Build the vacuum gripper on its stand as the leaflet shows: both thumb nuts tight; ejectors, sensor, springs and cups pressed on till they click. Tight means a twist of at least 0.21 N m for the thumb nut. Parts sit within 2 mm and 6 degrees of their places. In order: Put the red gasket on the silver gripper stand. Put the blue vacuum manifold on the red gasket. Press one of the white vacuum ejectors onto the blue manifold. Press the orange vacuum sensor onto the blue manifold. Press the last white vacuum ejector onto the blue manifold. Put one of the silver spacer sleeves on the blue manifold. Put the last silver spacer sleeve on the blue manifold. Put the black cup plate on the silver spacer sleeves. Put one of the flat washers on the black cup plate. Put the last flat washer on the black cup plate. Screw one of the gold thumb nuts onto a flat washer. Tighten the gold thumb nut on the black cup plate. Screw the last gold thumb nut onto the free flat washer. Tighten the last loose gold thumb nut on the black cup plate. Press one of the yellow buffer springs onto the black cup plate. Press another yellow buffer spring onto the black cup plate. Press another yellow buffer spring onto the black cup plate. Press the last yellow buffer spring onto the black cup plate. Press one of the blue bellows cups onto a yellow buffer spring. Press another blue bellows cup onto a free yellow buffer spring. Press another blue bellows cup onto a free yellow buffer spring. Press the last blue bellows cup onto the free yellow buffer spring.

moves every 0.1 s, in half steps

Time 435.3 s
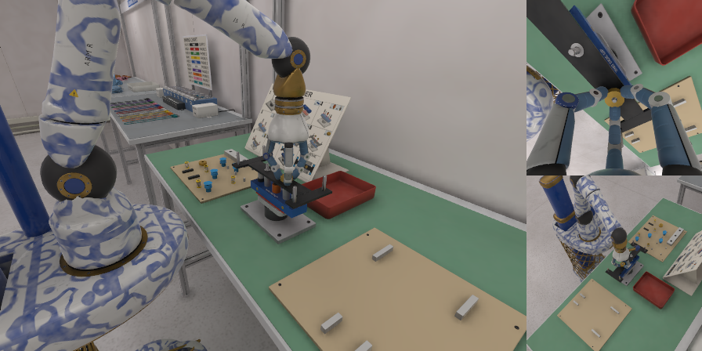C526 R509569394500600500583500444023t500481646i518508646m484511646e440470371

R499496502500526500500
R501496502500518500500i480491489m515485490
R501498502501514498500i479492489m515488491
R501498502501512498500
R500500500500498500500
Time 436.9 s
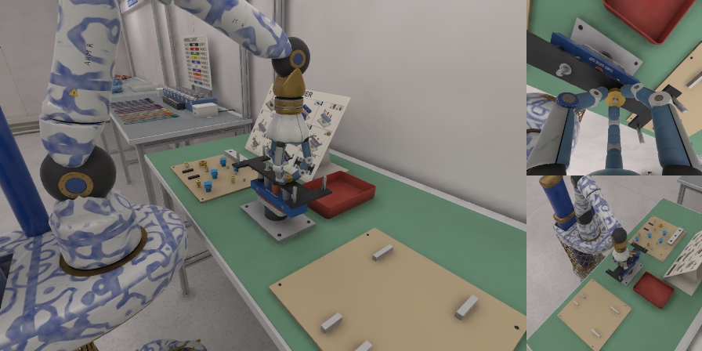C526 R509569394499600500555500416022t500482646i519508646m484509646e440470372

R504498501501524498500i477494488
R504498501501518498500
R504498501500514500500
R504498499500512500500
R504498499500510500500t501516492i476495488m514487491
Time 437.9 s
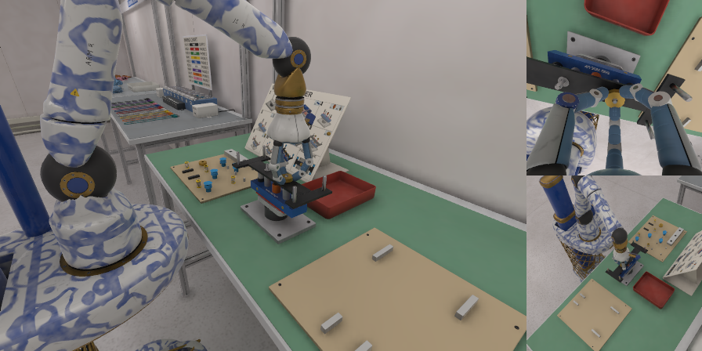C526 R510569394499600500535500406022t500482646i517507645m483511646e440470372

R501498498500510500500t501515492i477498489m516484489
R501498498500510500500
R501498498500510500500
R501498498501516498500i477500489m516483489
R501498498501522498500
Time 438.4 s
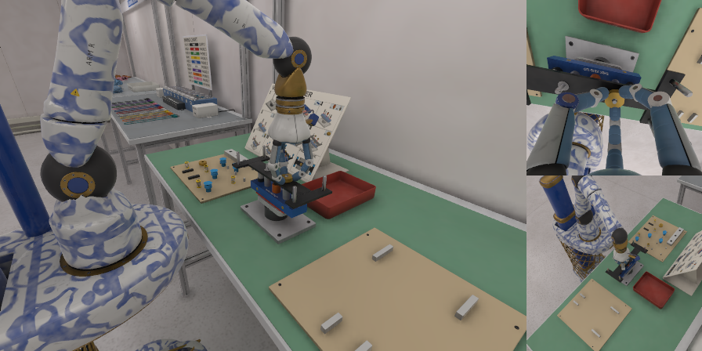C526 R510569394499600500526500403022t500482646i517507645m483512646e440470372

R499498498500524500500
R499498498500526500500t501515493i477501489m515481489
R499498498500526500500
R499498498500524500500t501515493i476503489m514479489
R498500499500518500500
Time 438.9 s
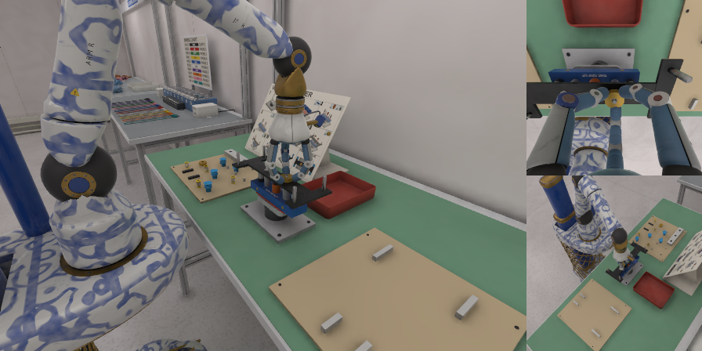C526 R510568394499600500505500400022t500482646i517507645m483513646e440470373

R498500499498514499500
R498498499500510500500t501515493m513478488
R500500500502496501500
hold
hold
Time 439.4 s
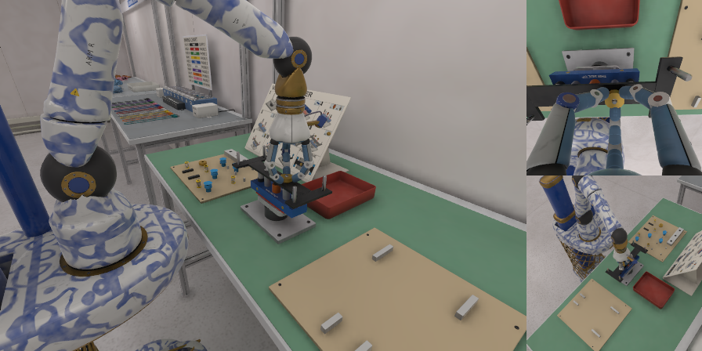C526 R510568394499600500503500400022t500483646i516507645m482512646e440470373

Rt501514493m514477488
hold
R496498499500506500500
R497498497500512500500
R495498497500512500500
hold
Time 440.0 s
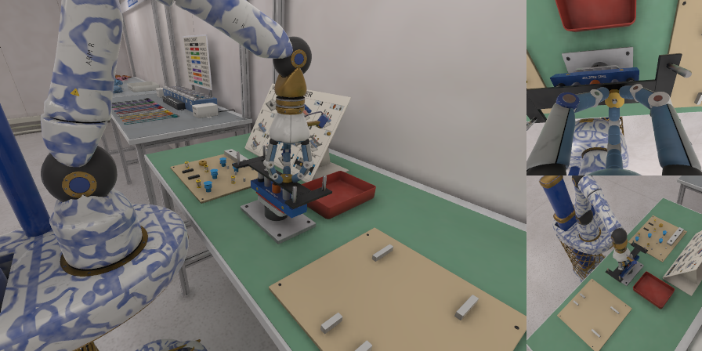C526 R510568394500600500498500400022t500483646i517507645m481511647e440470373

hold
Rt501511495i481500492m514484490
R497496497t500504498i493500497m505493497
Rt500499500i500501500m499500500
Ri500502500m499501500
Rt500499500i500502500m498501500
Rt500499500i500502500m498501500
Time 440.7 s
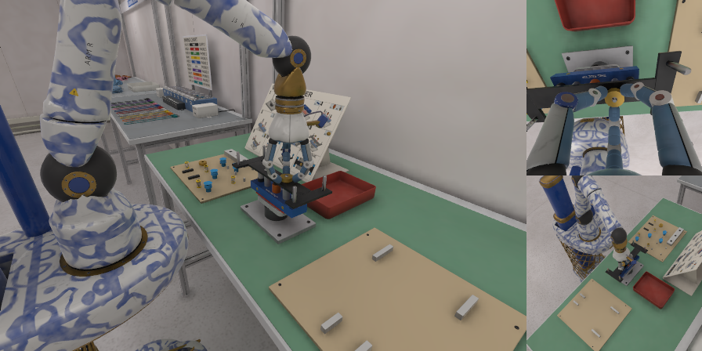C526 R510568394499600500497500400027t500480646i520507646m480512647e439470373

Rt500495500i503504500m495502500
Rt500490499i506508500m494503500
Rt500492500i506507500
Ri503504501
hold
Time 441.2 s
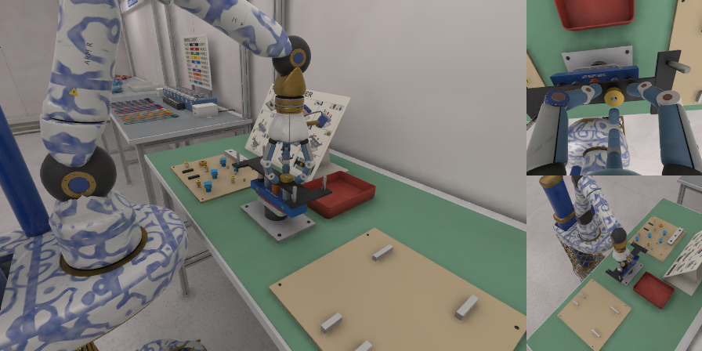C526 R509568394499600500496500400044t500470646i526515646m474515647e439470372

R500492500
R498482501
R491466510500494500500
R481452526500482500500
R462456550500466500500
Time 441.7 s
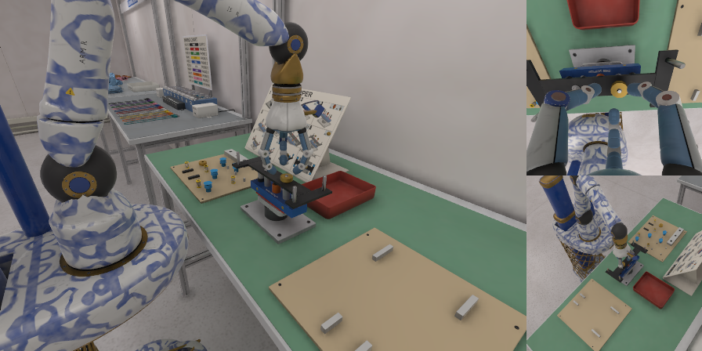C526 R507561396500600500502500400044t500470646i526515647m474515647e436469371

R443468576500450500500
R433484590500442500500
R430494593499438502500
R427500594499436502500
R427500596502438501500
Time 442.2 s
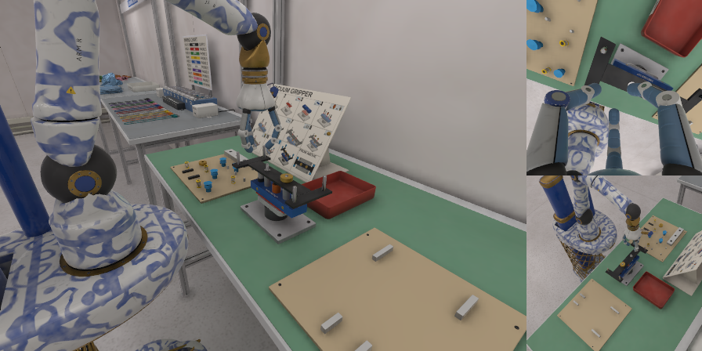C526 R489557419500600499554499416044t500470646i526515647m474515647e429467372

R429500595502438501500
R429500595501438502500
R429502597499438502500
R429502595502438501500
R430506593502438501500
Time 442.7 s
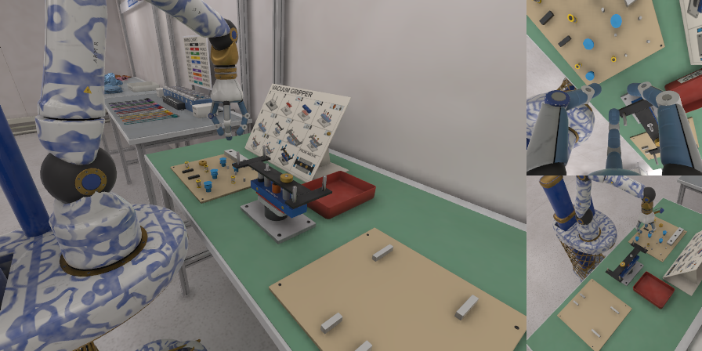C526 R469557445500600499592499460044t500470646i526515647m474515647e429469380

R429510595502438501500
R429516595502438501500
R430524593501438502500
R433536590501438502500
R437548587502440501500
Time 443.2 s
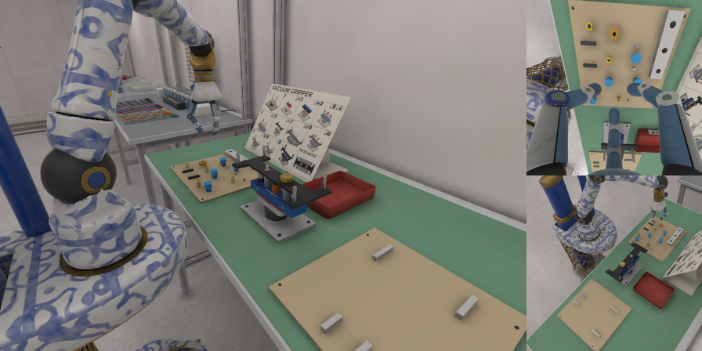C526 R449563471500600499598500518044t500470646i526515647m474515647e432475395

R444564576502440501500
R452580564502440501500
R467584545502452501500
R483578524502468501500
R495560509502484499500
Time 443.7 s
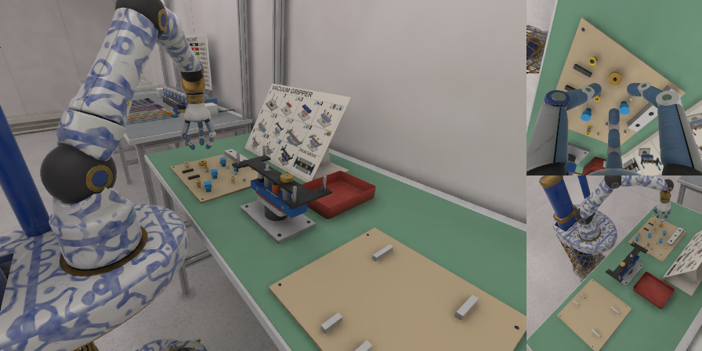C526 R438583485500600499579501561044t500470646i526515647m474515647e435486412

R499540504
R500520500502500501500
hold
hold
hold
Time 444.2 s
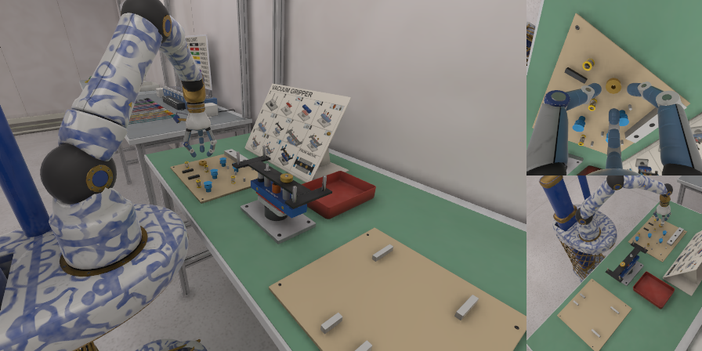C526 R437588486500600500578500563044t500470646i526515647m474515647e436488414

hold
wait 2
R500504500
R500510500
R500522500
R501530498
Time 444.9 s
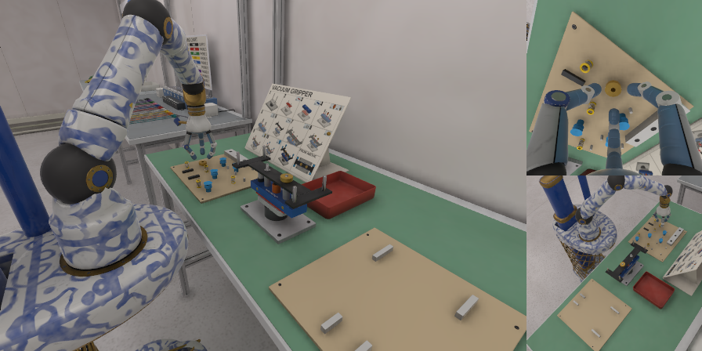C526 R437592486500600500578500563044t500470646i526515647m474515647e436488415

R502534499
R502530501
R500522500
R500512500t500503500i497498500m503499500
R501506498t500505500i495497500m505498500
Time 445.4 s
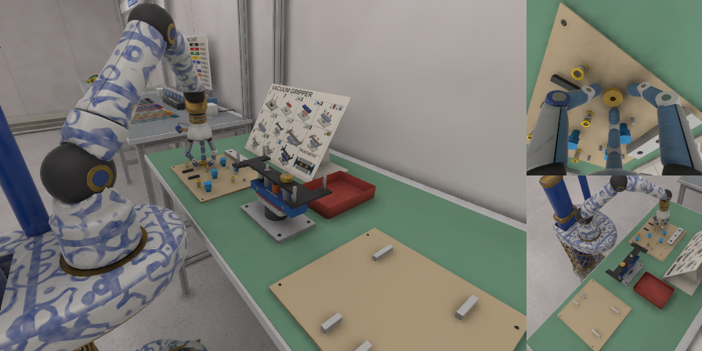C526 R438598486500600500578500563041t500472646i524514647m475514647e437491417

Rt500505500
R500500500t500505500i495497500m504497500
Rt500505500i495497500m504497500
Rt500505500i495497500m504497500
Rt500505500i495497500m505497500
